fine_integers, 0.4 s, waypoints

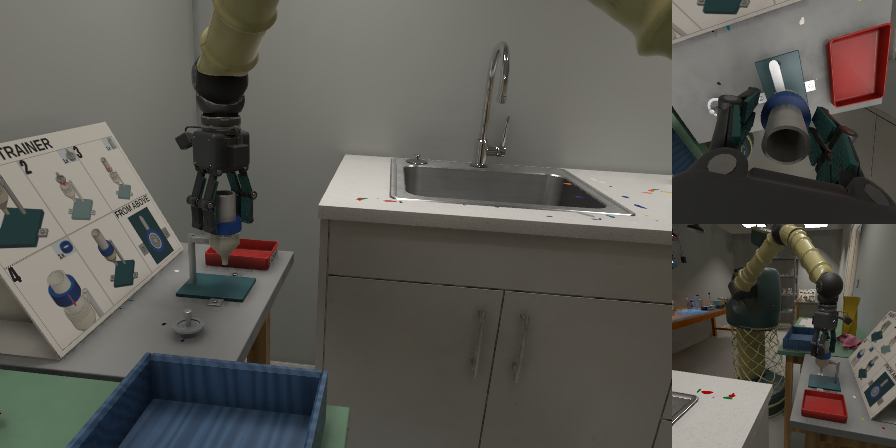R 880 -354 138, 0 1 -100, 3 -100 -1, 69. Camera 215 172 404, 59 -74 -31, -77 -63 4
87977,-35415,13778,-31353,-495,65,6929

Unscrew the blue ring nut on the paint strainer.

87950,-35474,13741,-31349,-515,65,4731
